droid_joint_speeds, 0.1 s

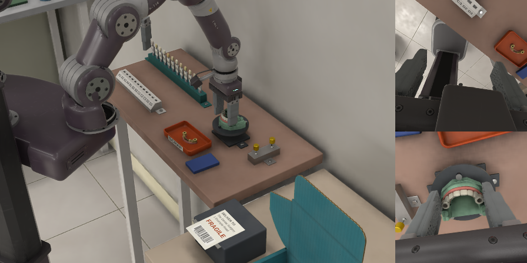R joints 25 35 22 95 0 28 2, 422 -360 80, 0 0 -100, 46 89 0, 58. L joints -36 30 -2 96 0 55 36, 409 -62 254, 0 0 -100, 0 -100 0, 94. Torso joints 914. Base. Camera -865 -1059 1061, 69 43 -58, 50 -86 -4

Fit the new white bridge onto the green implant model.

[0.00, 0.01, 0.00, -0.01, 0.02, 0.00, -0.02, 0.27, 0.00, 0.00, 0.00, 0.00, 0.00, 0.00, 0.00, 0.00, 0.000, 0.000, 0.000, 0.00]
